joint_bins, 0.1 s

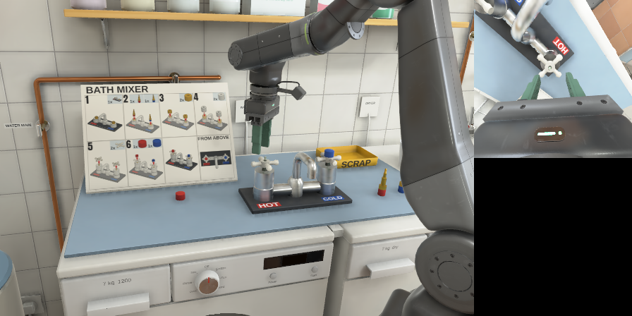R joints 13 30 75 0 74 -24, 543 -173 165, 1 0 -100, -20 98 0, 52. Torso joints 410. Base. Camera 71 589 471, 54 -76 -36, -81 -59 3

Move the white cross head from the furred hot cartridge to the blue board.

129 127 129 128 127 132 120 128 128 128 128
